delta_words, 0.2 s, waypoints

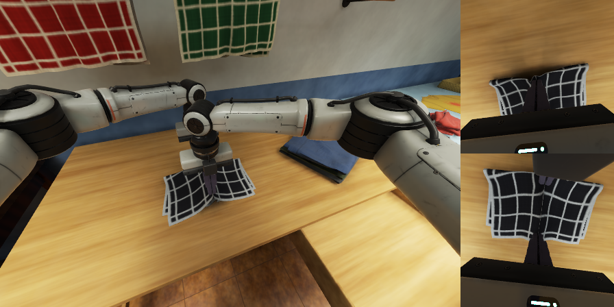R -61 420 292, 0 100 0, 95 0 32, 2. L -107 417 423, -1 100 -1, 95 1 32, 2. Base. Head 0 42. Camera 1286, 0 67 74, 100 0 0

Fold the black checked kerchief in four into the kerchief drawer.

R right 1 down 8 away 2 tipaway 0 open 36 L right 0 close 1 B500500500
